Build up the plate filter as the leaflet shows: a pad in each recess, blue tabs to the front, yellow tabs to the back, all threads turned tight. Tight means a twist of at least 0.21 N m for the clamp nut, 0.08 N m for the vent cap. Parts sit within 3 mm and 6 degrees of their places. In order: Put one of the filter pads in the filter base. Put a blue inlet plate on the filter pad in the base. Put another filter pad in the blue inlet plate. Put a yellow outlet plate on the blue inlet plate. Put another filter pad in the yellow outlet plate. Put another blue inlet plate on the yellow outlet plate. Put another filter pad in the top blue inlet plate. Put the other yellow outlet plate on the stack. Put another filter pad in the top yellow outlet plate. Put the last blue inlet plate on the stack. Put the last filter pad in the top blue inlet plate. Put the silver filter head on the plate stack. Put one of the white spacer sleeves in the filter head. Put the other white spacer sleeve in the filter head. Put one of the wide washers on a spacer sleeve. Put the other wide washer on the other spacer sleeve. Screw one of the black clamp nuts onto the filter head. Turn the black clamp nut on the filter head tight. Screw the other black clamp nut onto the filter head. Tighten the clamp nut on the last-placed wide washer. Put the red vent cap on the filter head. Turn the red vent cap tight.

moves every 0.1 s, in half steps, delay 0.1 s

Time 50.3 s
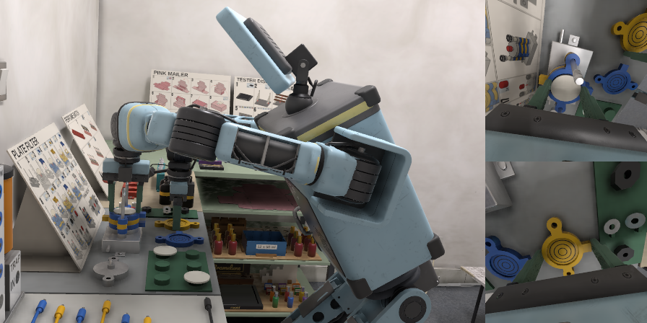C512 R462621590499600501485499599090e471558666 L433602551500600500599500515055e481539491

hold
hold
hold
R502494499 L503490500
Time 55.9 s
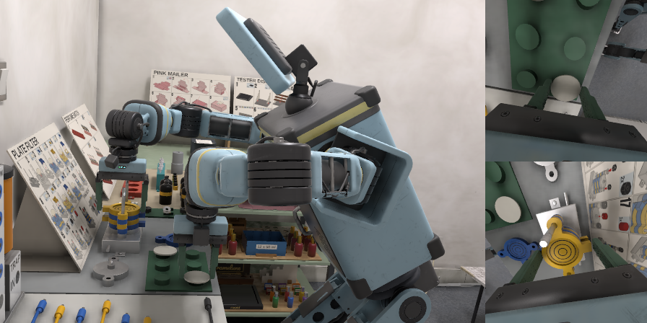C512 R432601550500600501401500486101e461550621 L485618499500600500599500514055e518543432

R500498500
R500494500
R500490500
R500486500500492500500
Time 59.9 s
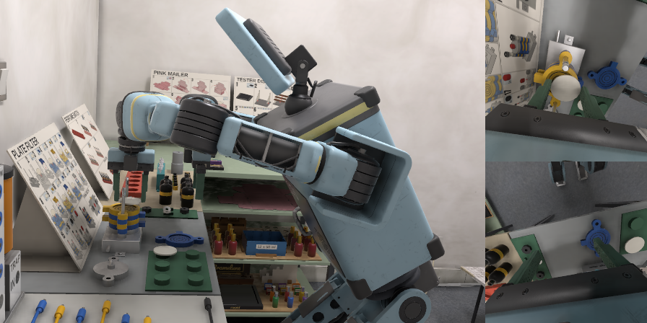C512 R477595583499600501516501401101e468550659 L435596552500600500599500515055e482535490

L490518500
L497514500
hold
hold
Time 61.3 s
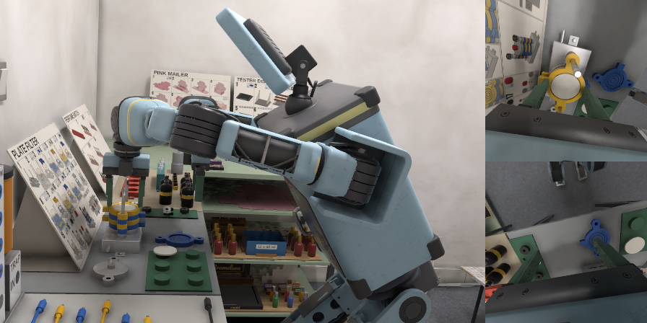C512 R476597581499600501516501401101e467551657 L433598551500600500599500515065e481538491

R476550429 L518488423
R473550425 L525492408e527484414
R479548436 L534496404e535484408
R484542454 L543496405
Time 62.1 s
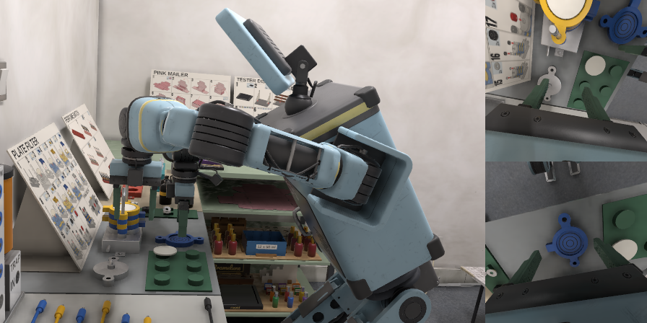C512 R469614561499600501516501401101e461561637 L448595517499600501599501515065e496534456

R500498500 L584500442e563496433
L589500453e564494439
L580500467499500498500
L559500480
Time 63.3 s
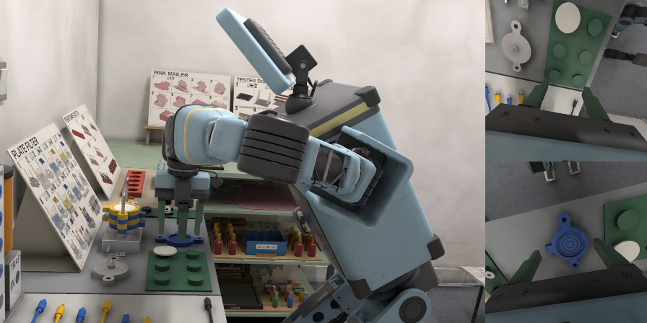C512 R469615560499600501516501401101e462561637 L474595501500600500599500515065e515534436

R500520500
hold
hold
R500500500500500500479
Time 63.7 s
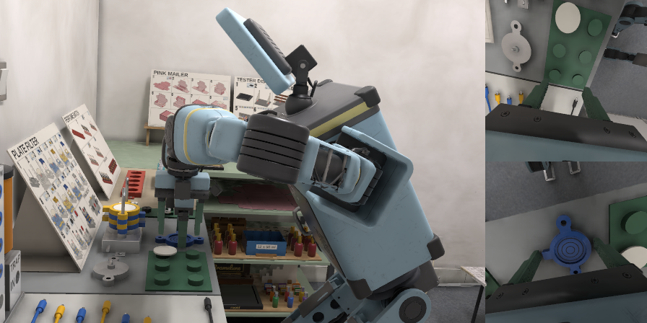C512 R469621560499600501516501401101e462564637 L474595501500600500599500515065e515534436

hold
hold
hold
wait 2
R500476500
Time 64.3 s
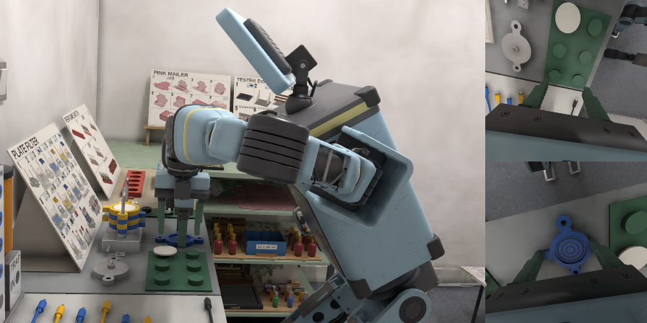C512 R469621560499600501516501401090e462564637 L474595501500600500599500515065e515534436

R499458498500506500500
R499466498500544500500e498478501
R500488500500586500500e499488498
R498498501500608500500
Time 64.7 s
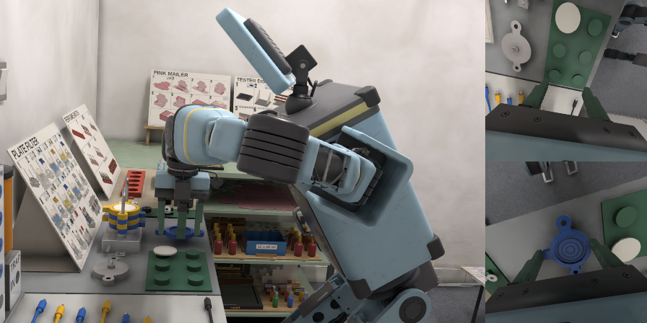C512 R469615560499600501503501400090e462561637 L474595501500600500599500515065e515534436

R500500500500612500500
R500500500500610500500
R500496500500602500500
R497476500500564500500
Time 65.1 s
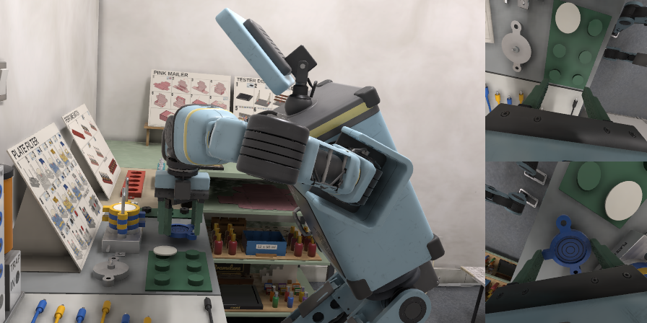C512 R469615560499600501430500429090e462562637 L474595501500600500599500515065e515534436

R490452497500524500500
R470432489500514500500
R449424485500518500500
R432422477500522500500
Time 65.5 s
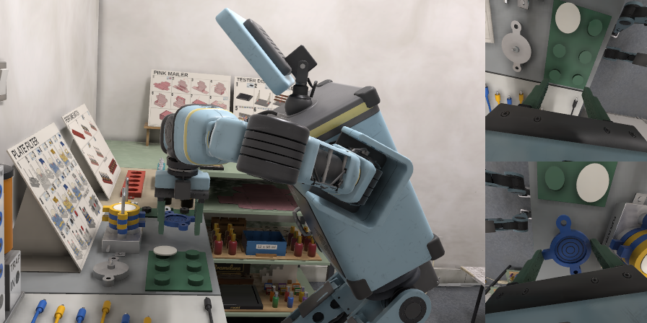C512 R466606559500600501411500454090e461558636 L474595501500600500599500515065e515534436

R424422476500522500500
R421422476501522502500
R425426475500524503500e504448460
R444438481498522501500e507446468 Le502496499
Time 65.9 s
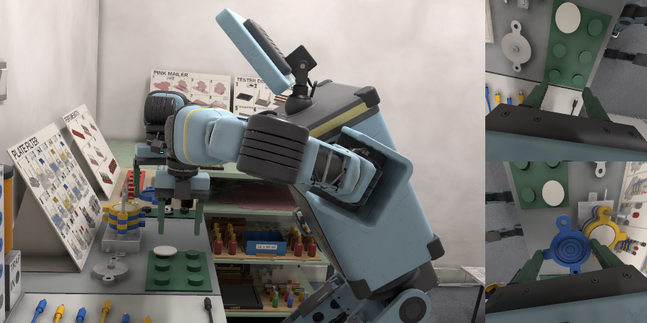C512 R451588555500600501405500470090e461548629 L474595501500600500599500515065e515534436

R462450488500520500500e509446479
R482474496501514502500
hold
hold
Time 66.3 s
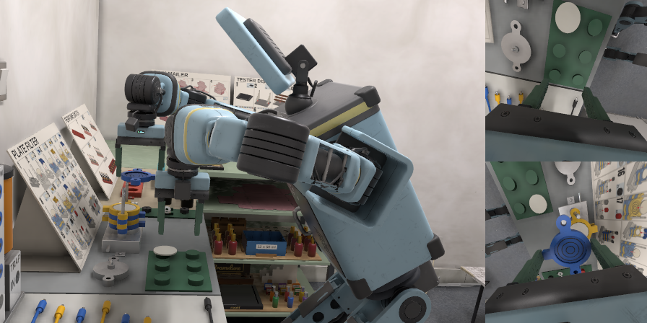C512 R442578551500600501401500484090e463538624 L474595501500600500599500515065e515534436

R498500501
R494500499
R480502497500502500500
R467506495
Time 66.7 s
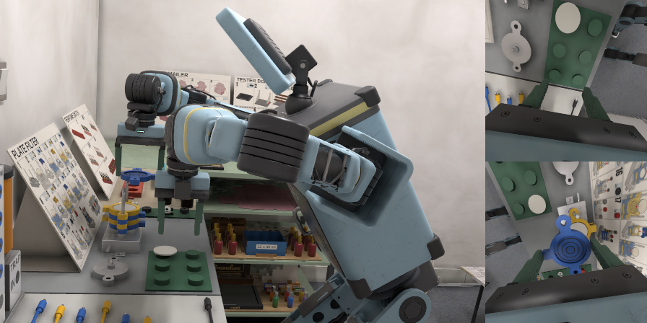C512 R442578552499600501401499484090e463538624 L474595501500600500599500515065e515534436

R468508493
R482508496
R493508497
R498510501
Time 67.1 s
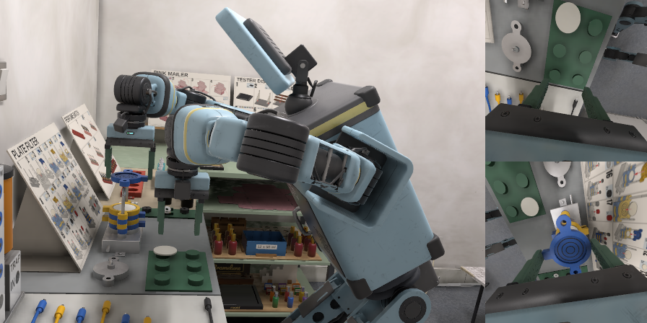C512 R436579550500600501401500485090e462539621 L474595501500600500599500515065e515534436

R500516500
R500522500
R500534500
R500546500
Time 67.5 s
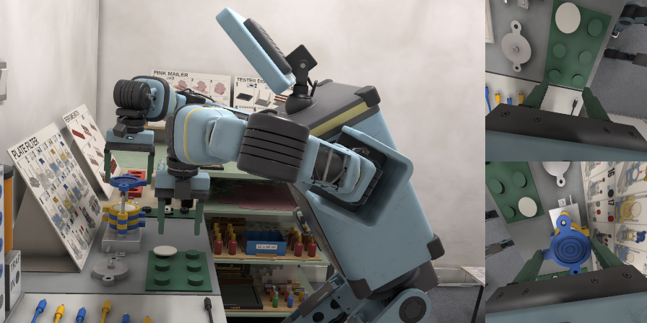C512 R436583550499600501401499485090e462541622 L474595501500600500599500515065e515534436

R500556500
R500560500
R503546500
R500526500
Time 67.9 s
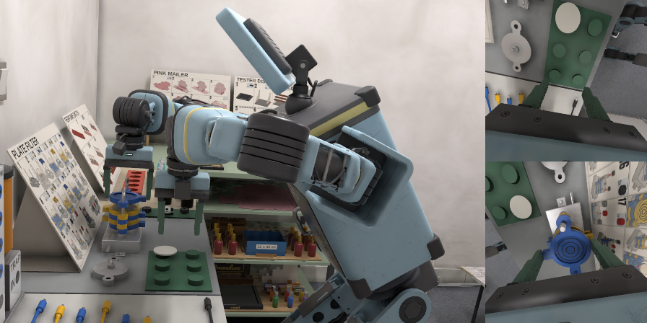C512 R436592550499600501401499485090e461547623 L474595501500600500599500515065e515534436

R500508500
hold
hold
R500504500500500500511
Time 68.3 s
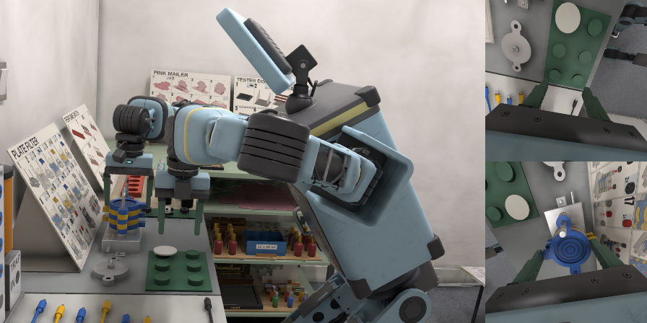C512 R436597550499600501401499485090e461549623 L474595501500600500599500515065e515534436

hold
hold
hold
R500498500 L500502503
R500494503 L494514516
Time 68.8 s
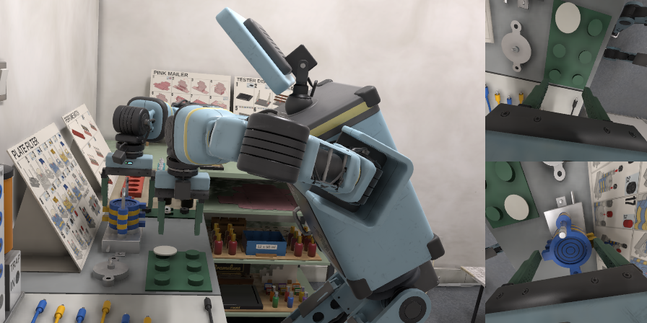C512 R436597550499600501401499485101e461549623 L474595501500600500599500515065e515534436

R498488511 L487528537
R494488539 L477538564
R491490566 L468542589
R488492585499492498500 L465544602e422508583
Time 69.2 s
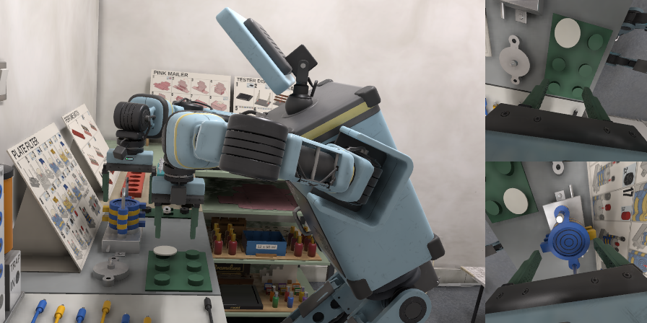C512 R435595556499600501401499485101e461548626 L470602511500600500599500515065e507535442

R487494595499482498500 L467542598e430510587
R486496601500478500500 L473538576
R486496601502478499500 L482534550
R487496598502478499500 L492520523
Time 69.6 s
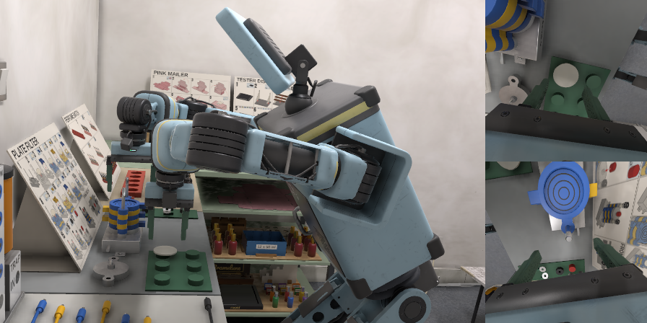C512 R432594576500600500404500473101e463548644 L464610530500600500599500515065e492538459

R487496598500478500460e527496575 L497506507
R486498601500478500460 L500500500
R486500601500478500460
R487504598502478499460
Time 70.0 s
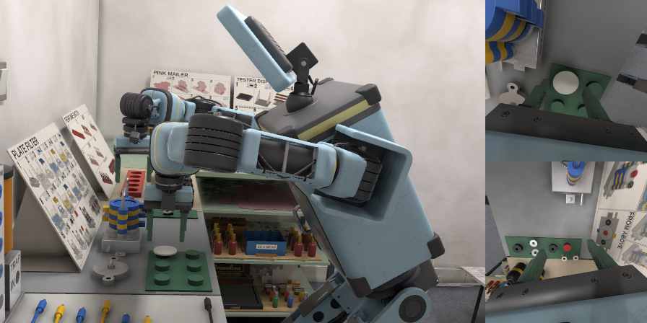C512 R429593598500600500410500457071e469548661 L463612532500600500599500515065e490538462

R486502594502478499461
R490508571500478500500
R494512546500480500500
R496520522501480502500
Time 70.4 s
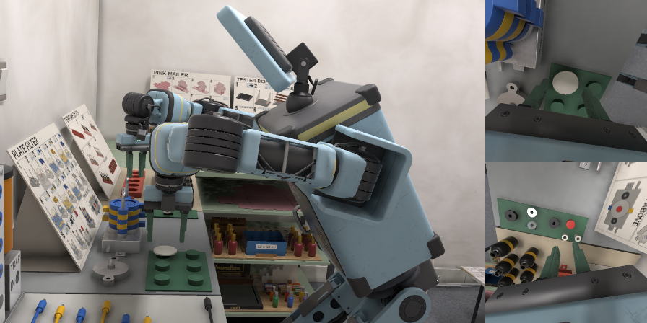C512 R427595615500600500418500443025e476550673 L463612532500600500599500515065e490539462

R499528506501478502500
R500538500502478499500
R502540499502480499500
R500528500500488500500
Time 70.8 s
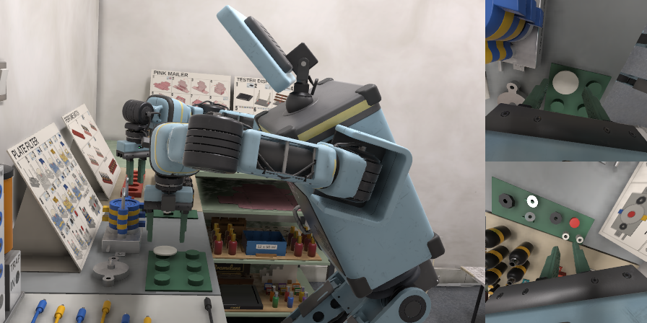C512 R426601617500600501428501431025e477553675 L463612531500600500599500515065e490539462

R500510500
hold
hold
hold
R502512499 L500520500
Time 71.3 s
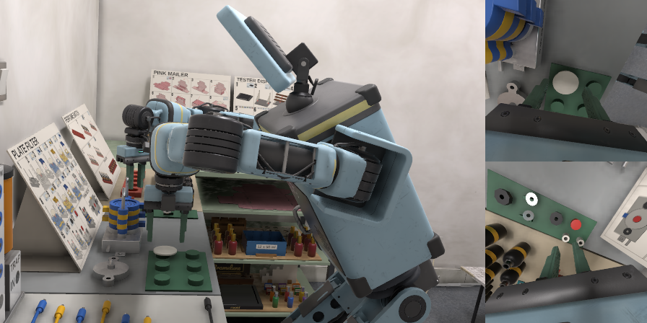C512 R426604617500600501430501428025e477555675 L463612531500600500599500515065e490539462

R502528499 L500536500
R501544502 L500534500
R501554502 L497518500
R500558500
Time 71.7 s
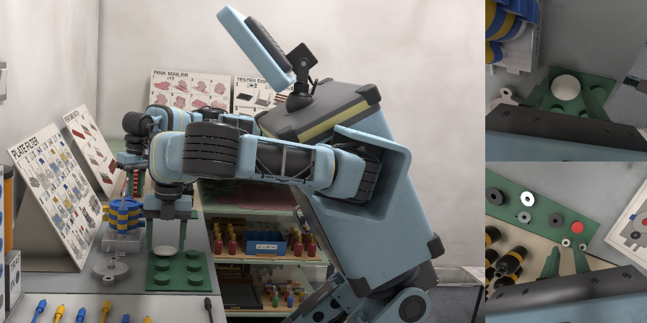C512 R426610617500600501430501428025e477557675 L463618531500600500599500515065e490542462

R502558499 L500502500500500500487
R500540500
R500520500
R500506500500498500500
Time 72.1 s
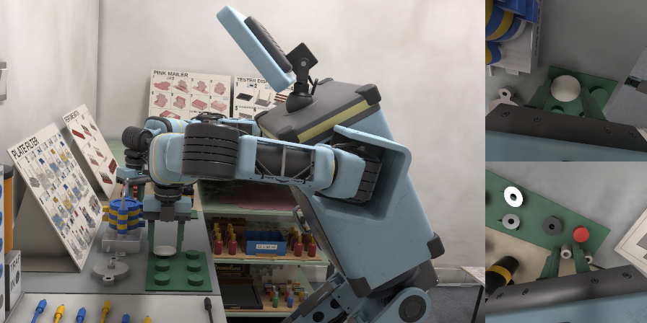C512 R427620617500600501430501428025e477562675 L463618531500600500599500515055e490542462

hold
hold
R502504499500500500484
hold
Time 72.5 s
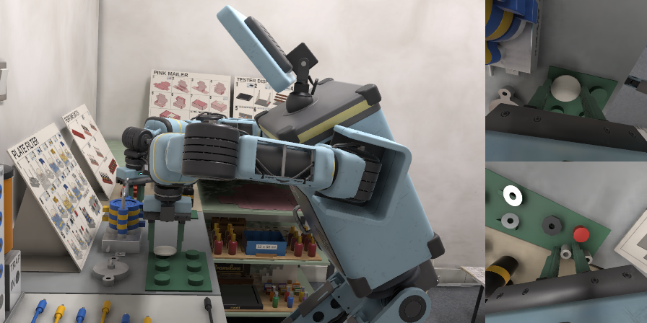C512 R426621617500600501431500428024e477562675 L463618531500600500599500515055e490542462

hold
hold
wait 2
L498476501
L494450509
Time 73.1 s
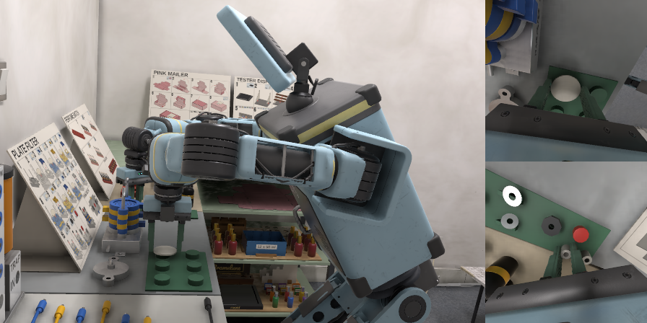C512 R426621617499600501431500428017e477562675 L463618531500600500599500515055e490542462

L483430524
L473426541
L462422557e485460555
L457428563
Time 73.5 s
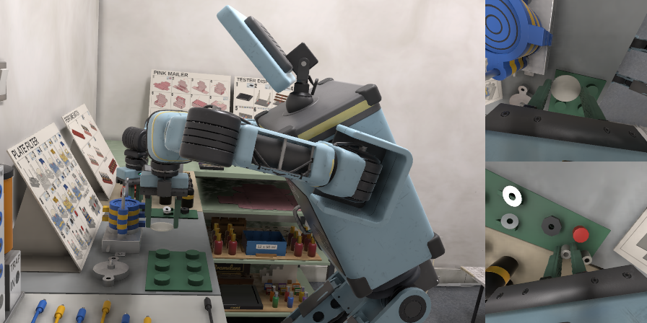C512 R426621617499600501431500428017e477562675 L459605536500600500599500515055e489536466

L455440564
L459458559
L467474546
L478486531
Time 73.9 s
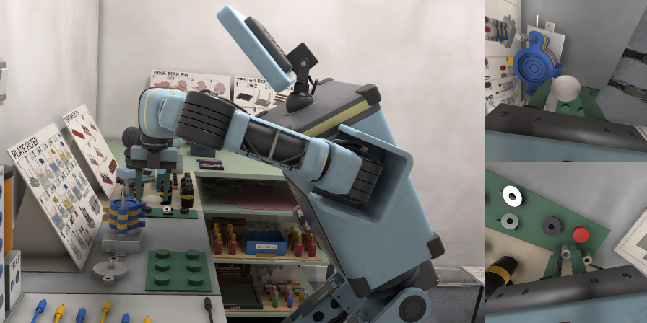C512 R426621617499600501431500428017e477562675 L451592549500600500599500515055e485531481

L491494514
L496500505
hold
hold
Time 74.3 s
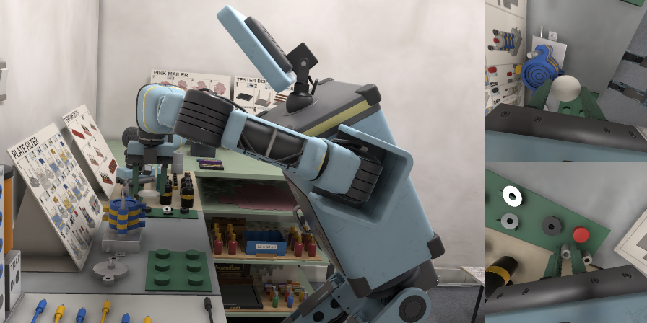C512 R426621617499600501431500428017e477562675 L447590554500600500599500515055e484531486

L478504496
L453510492
L440512492
L440512492
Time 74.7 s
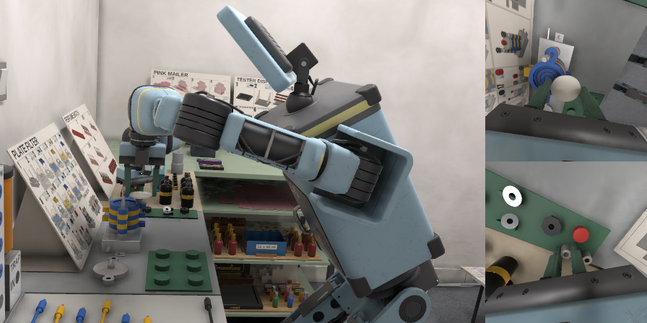C512 R426621617499600501431500428017e477562675 L443591553500600500599500515055e483532487

L457514494
L476518498
L490518500
L498516501
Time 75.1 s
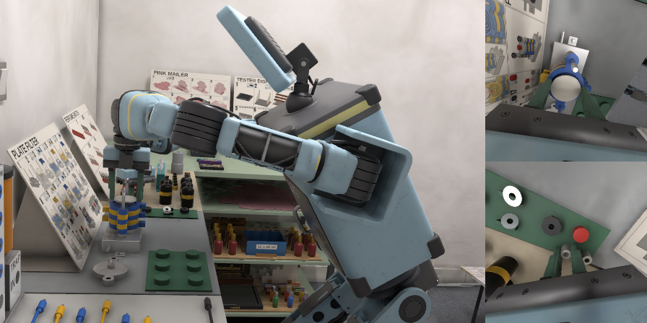C512 R426621617500600501431500428017e477562675 L433595551500600500599500515055e482536491

hold
L500502500
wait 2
L500502500500500500510
hold
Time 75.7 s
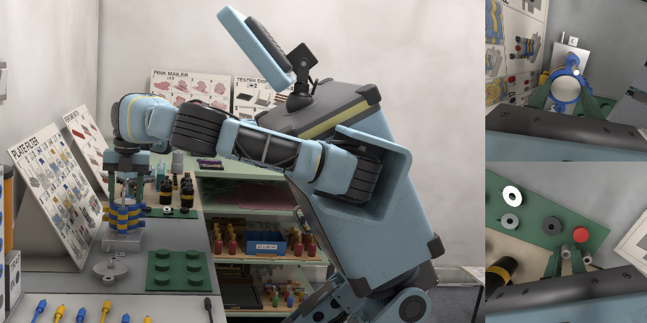C512 R426621617499600501431500428017e477562675 L433596551500600500599500515055e481537491

hold
hold
L499496498
L500488493
L501484474
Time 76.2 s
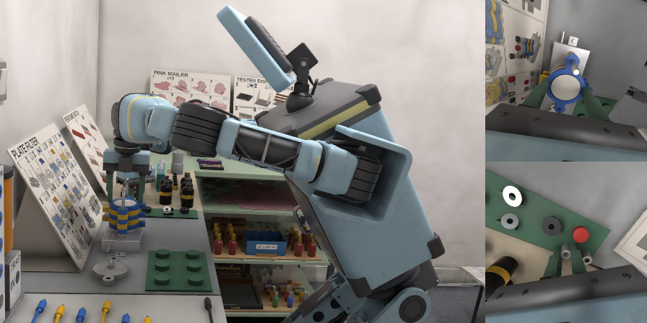C512 R426621617499600501431500428017e477562675 L433596551500600500599500515065e481537491

L504490448e511488453
L506504419e517490428
L507522404
L508536395
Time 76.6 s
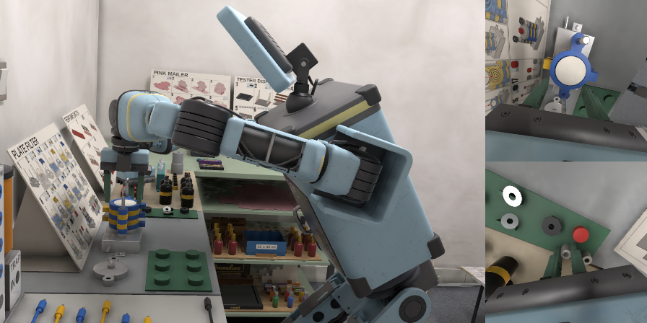C512 R426621617499600501431500428017e477562675 L434595541500600500599500515065e484535482

L508546395
L508548398500500500518
L508552398
L507550414
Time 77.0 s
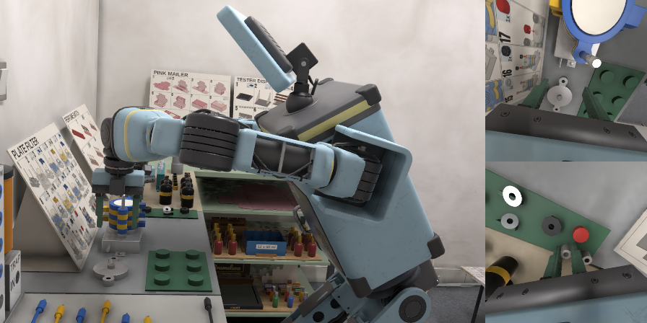C512 R426621617500600501431500428017e477562675 L436602521500600500599500515066e489539463

L506552437
L503538463
R501504502
L500502497
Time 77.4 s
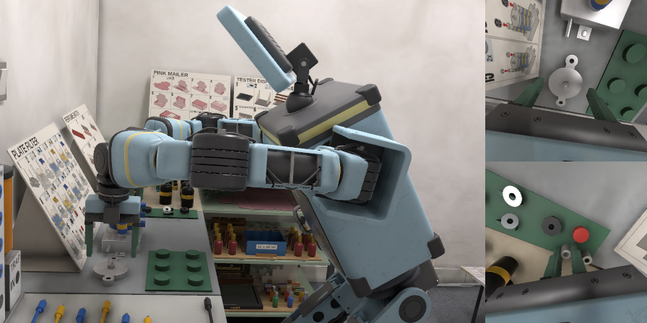C512 R426621617500600501431500428017e477562675 L438614504500600500599500515083e494545454

hold
hold
L498524501500502500500e495504506
L500544500
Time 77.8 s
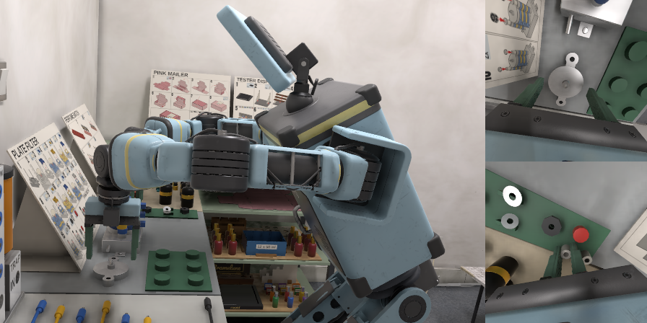C512 R426621617500600501431500428017e477562675 L438614504500600500599500515083e495545453

L500540500
L500522500
L498508501
hold
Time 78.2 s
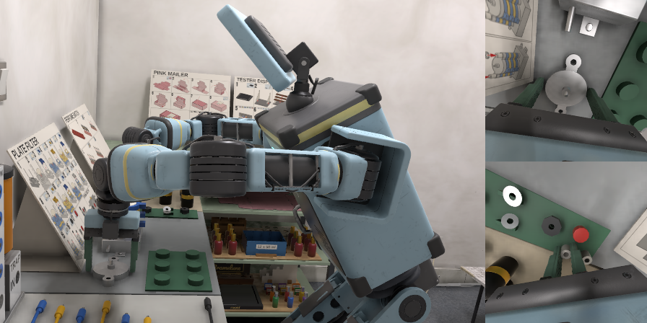C512 R426621617500600501431500428017e477562675 L438621504500600500599500514083e494548454

hold
L500500500500500500482
hold
hold
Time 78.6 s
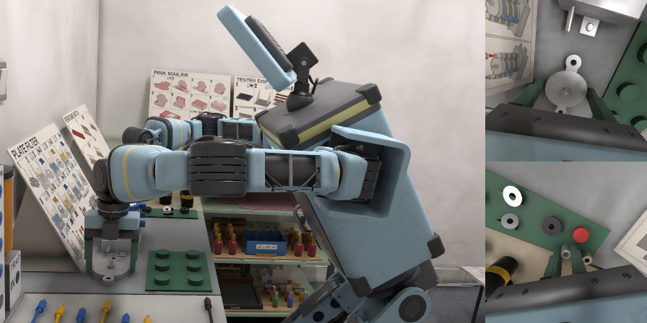C512 R426621617500600501431500428017e477562675 L438621504499600500599501514082e494548454

hold
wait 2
Re498510501 L500468500
L500432500
L498398501
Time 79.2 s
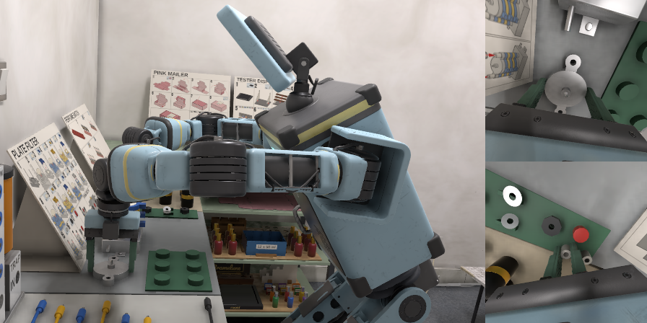C512 R426621617500600501431500428017e477562675 L438621504500600500599500514075e494548454

L496380505
L500380517
L500386534e497444527
L502402560e487448544
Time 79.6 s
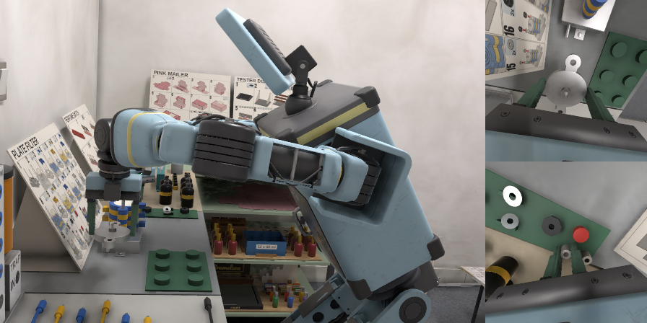C512 R427621617500600501431500428017e477563675 L438597505500600500599500514075e496538454

L504418584e479454560
L505436595e476462569
L503444596e477468574
L503466596e477480574
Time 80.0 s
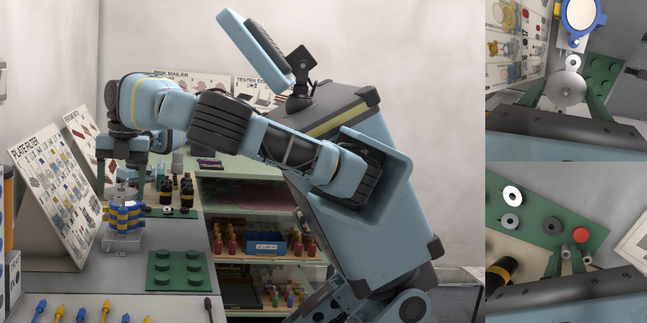C512 R427621617500600501431500428017e477563675 L438580521500600500599500514075e492528466

L503486594e479490570
L503500594e478498572
L503510589e481502570
L503514569e485506555
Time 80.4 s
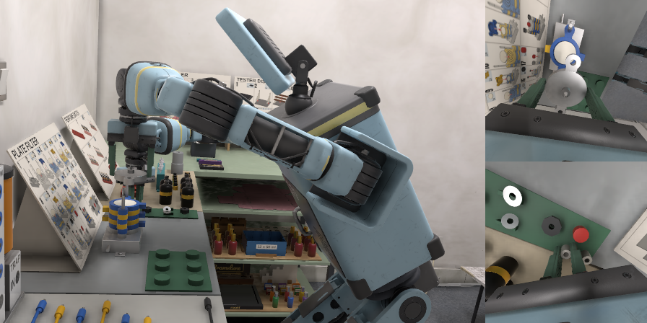C512 R427621617500600501431500428017e477563675 L439576539500600500599500514075e487526481

L501512546e491506536
L501506522e496504518
Le499500506
hold
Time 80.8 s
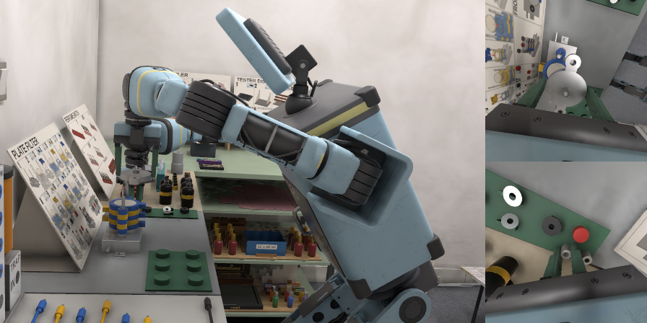C512 R427621617500600501431500428017e477563675 L439579552500600500599500514075e485527490

hold
L482498496
L465500493
L467504495
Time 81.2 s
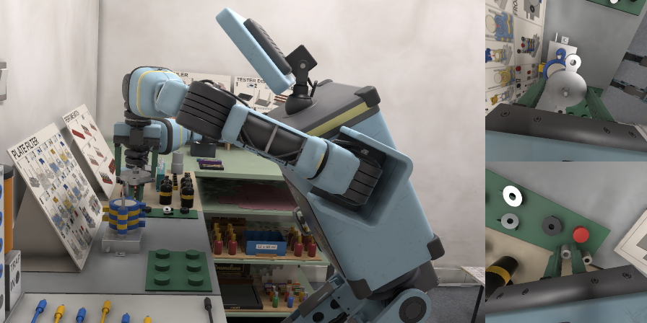C512 R427621617499600501431500428017e477563675 L438579552499600500599500514075e484528490

L480504497
L493504500
L497506500
L500512500
